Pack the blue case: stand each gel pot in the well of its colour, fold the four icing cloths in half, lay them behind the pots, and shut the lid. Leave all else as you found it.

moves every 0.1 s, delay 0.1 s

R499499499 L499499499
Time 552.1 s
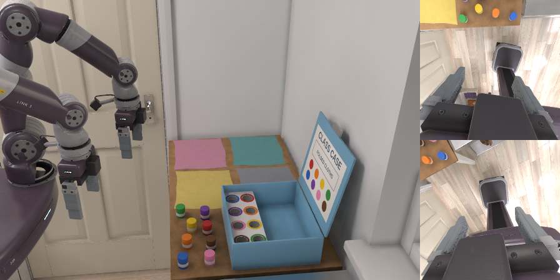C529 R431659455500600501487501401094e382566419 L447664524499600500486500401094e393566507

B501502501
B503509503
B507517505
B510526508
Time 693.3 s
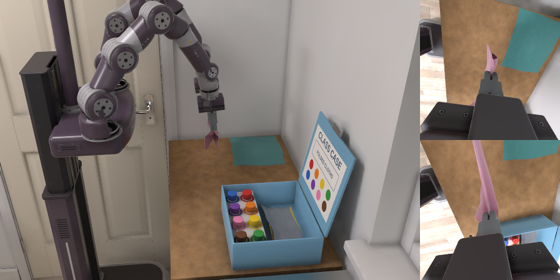C529 R507696614509600502599491509002e462585590 L503696656510599502599490509002e453583656

R513498471499500497500 L513499470499500497500
R510498477 L510499477
R506499484500500498500 L507498484500500498500
R504499489 L504499489
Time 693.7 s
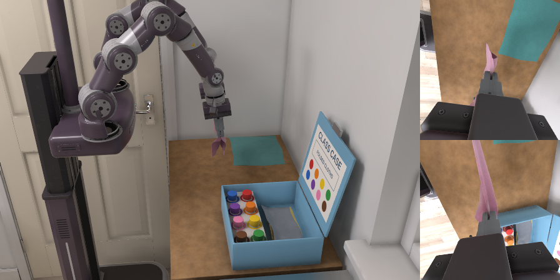C529 R513696601512599502599487509002e464585583 L509695643513599501599487509002e456585650

hold
hold
R499499500
hold
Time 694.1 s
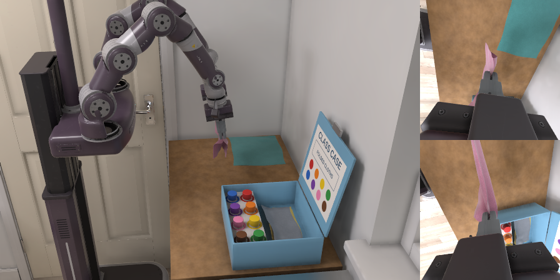C529 R514695598514599502599486509002e465584581 L510695640514599502599486509002e456586648

hold
hold
R499500499 L499499499
R499500498
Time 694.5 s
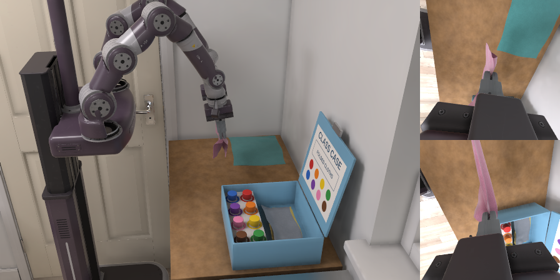C529 R514695598514599502599486509002e465584581 L510695640514599502599486509002e456586648

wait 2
L499499500
hold
B502497500
B507490500
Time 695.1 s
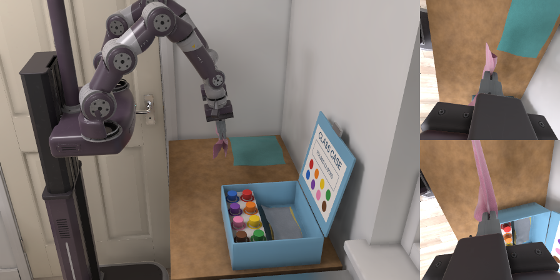C529 R514696598514599502599486509002e465584581 L510695640514599502599486509002e456586648

L500500499 B514479500
B521468500
B527459501
B531453501
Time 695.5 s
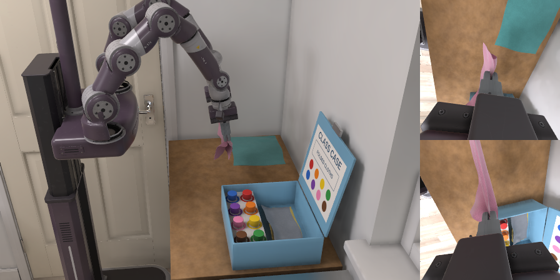C529 R520695592514599501599486509002e471585573 L516695633515599501598485510002e462586640

B534449500
B535448500
B534449501
B531453501
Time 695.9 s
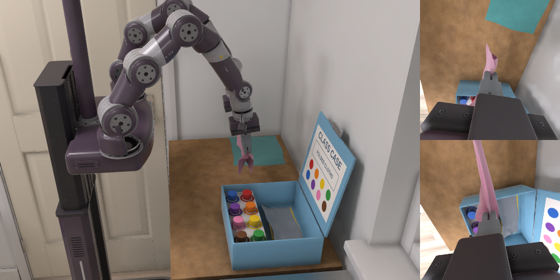C529 R537696571514599502599486509002e487585554 L533696612514599502599486510002e479586620

B527459500
B522467500
B515478500
B507489500
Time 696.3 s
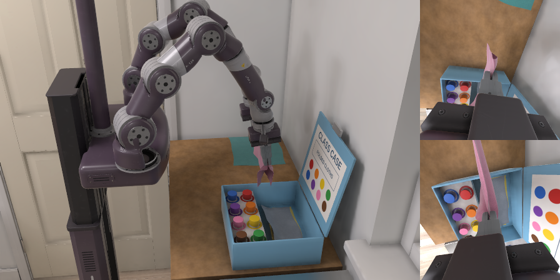C529 R551696553514599502599486509002e500584537 L546696595514599502599486510002e492586604

hold
hold
hold
hold
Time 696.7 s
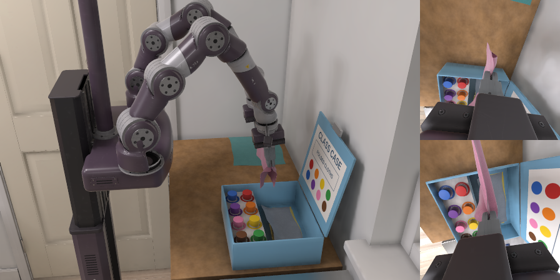C529 R552695552514599502599486510002e502584535 L548695594514599501598486510002e493586601

hold
hold
hold
R497498501
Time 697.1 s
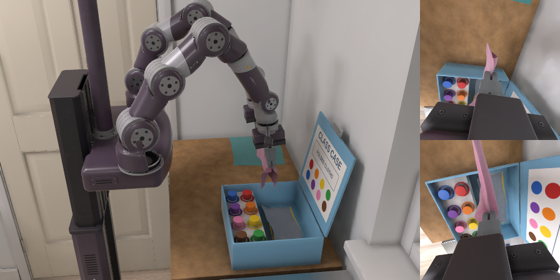C529 R553696551514599502599486509002e503585535 L548696593514599502599486510002e494586601

hold
hold
hold
hold
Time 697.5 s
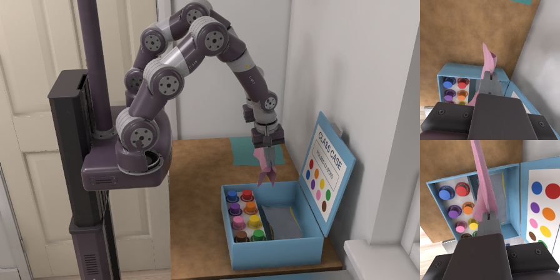C529 R552696552514599502599486510002e503584535 L548695593514599502598486510002e494586601

hold
hold
hold
hold
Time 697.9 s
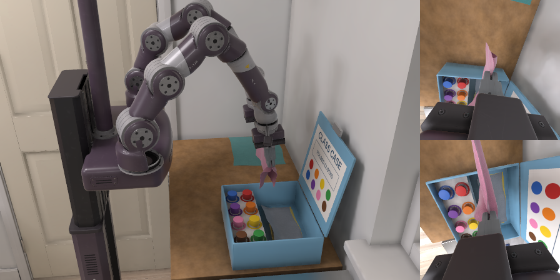C529 R552696552514599502599486510002e503584535 L548696593514599502598486510002e494586601

hold
hold
hold
hold
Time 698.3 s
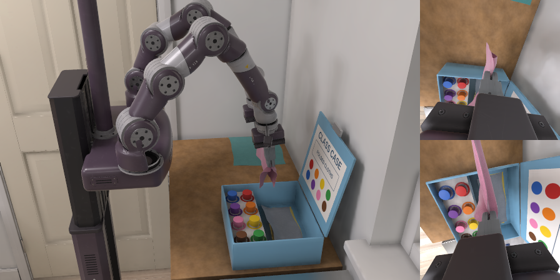C529 R552696552514599502599486510002e503584535 L548696593514599502598486510002e494586601

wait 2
L499499499
R501499497 L500499496
R502499493500500499500 L502499493500500499500
R504500487500500498500 L505500488500500498500
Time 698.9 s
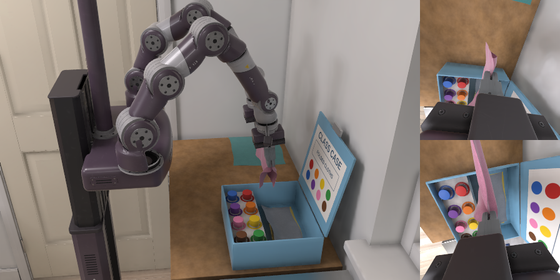C529 R552696551514599502599486510002e503584535 L548695593514599502598486510002e494586601

R507500483500500497500 L507500483500500497500
R509500478500500497500 L509500478500500497500
R511500473500500497500 L511500474500500496500
R513500469500500496500 L513500469500501496500
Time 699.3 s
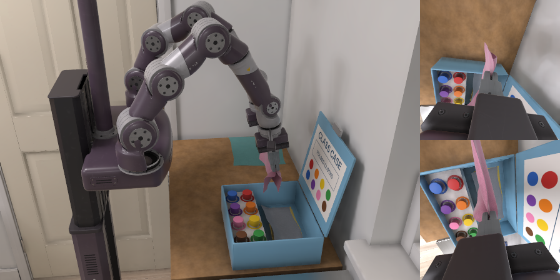C529 R556696544517599502598483510002e504584531 L551696586517598502598483510002e495588597

R515500466500500495500 L515500466500501495500
R516499465500500495500 L515500464500500495500
R515499465500501495500 L515499464500500495500
R515500465500501495500 L516500465500500494500
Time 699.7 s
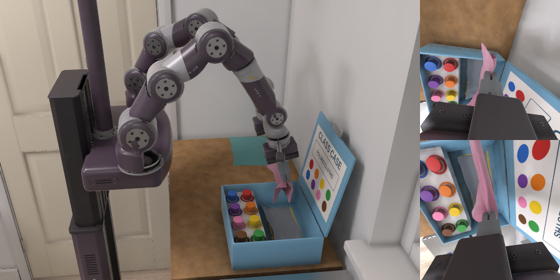C529 R563696530523597503597477510002e506585523 L558696572523597503597477509002e497592589

R516503467499500494500 L516503467500500494500
R515513474499500494500 L515513474500500494500
R514524484500500494500 L514524483500501494500
R512531493501500494500 L513532492500501494500
